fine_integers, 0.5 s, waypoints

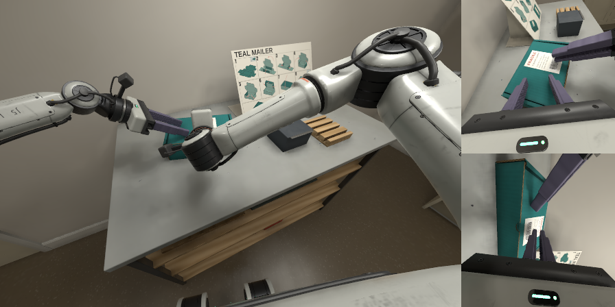R 585 -5 108, 90 -2 -44, 44 -1 90, 8. L 618 81 92, 32 -71 -63, -92 -40 -2, 56. Base. Head -10 46. Camera 148 -14 419, 69 -12 -72, -17 -98 0
58460,-504,10848,15504,15180,9426,800,61799,8065,9222,20724,-13737,9962,5625,0,0,0,-1745,8012

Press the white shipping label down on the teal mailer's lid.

67310,-707,9393,16522,16251,8418,0,61660,8119,8436,20800,-13712,9675,5629,-4,-1,-1,-1723,8013
